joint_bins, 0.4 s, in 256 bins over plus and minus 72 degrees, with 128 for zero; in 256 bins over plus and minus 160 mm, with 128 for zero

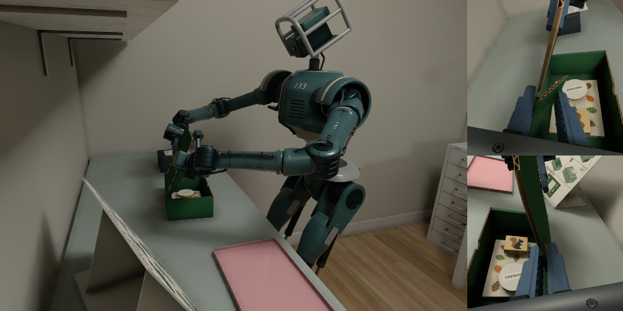R joints 59 47 -67 93 116 -38 -81, 545 -74 176, 29 86 -41, 89 -9 44, 7. L joints 65 42 -71 77 132 -53 -101, 562 90 169, 12 -90 -42, -90 8 -43, 25. Torso joints 376. Base. Camera 769 1066 532, -35 -89 -30, -93 36 2

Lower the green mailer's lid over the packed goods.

122 131 129 135 123 137 120 0 132 148 122 149 113 140 136 117 129 128 128 128
